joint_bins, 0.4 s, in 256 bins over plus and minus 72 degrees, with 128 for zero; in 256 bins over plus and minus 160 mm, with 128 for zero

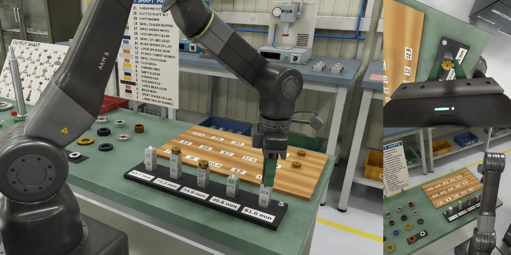R joints 36 38 88 0 54 30, 418 -341 82, 0 0 -100, -91 -41 0, 32. Torso joints 381. Base. Camera -263 -513 468, 81 45 -37, 50 -87 2

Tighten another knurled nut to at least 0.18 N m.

128 128 128 128 128 41 75 128 128 128 128
